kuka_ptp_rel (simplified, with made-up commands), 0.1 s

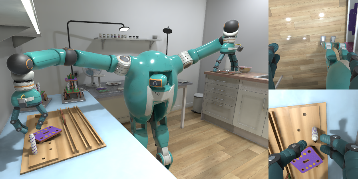R joints 69 99 -69 60 107 -87 59, 384 -678 131, 0 0 -100, 17 -99 0, 25, tips 0 -21 145, 12 20 146, -12 21 146. L joints 139 99 -99 121 -57 100 -41, 316 313 299, 0 0 -100, 0 -100 0, 126, tips 0 75 145, 12 -74 147, -12 -74 147. Torso joints 477. Base. Camera 1019 -487 414, -92 31 -25, 32 95 0

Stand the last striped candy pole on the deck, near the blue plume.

R: PTP_REL {A1 -0.61, A2 -0.14, A3 -0.12, A4 0.15, A5 0.25, A6 0.70, A7 -0.40}
R: GRIP(25.2)
